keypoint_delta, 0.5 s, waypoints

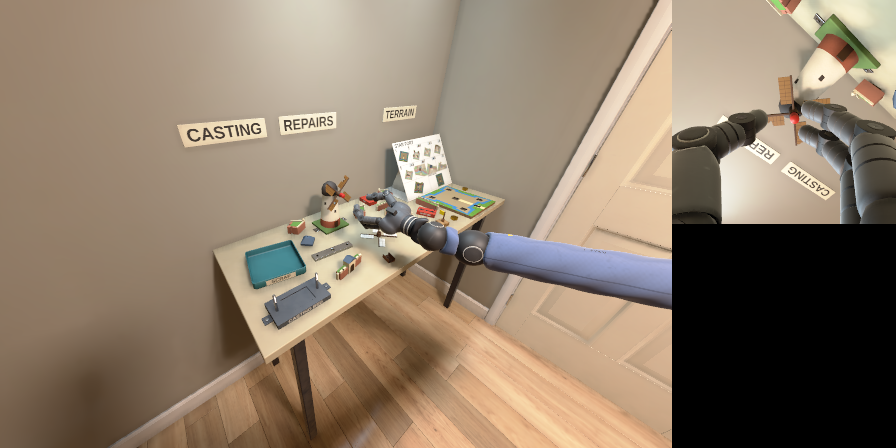R 102 354 705, -58 4 81, -64 58 -49, 36, tips 0 -30 177, 15 28 178, -15 28 178. Base. Head -1 31. Camera 509, 0 53 85, 100 0 0

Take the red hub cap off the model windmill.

R453507523502495501490487492t500500500i500500500m500500500
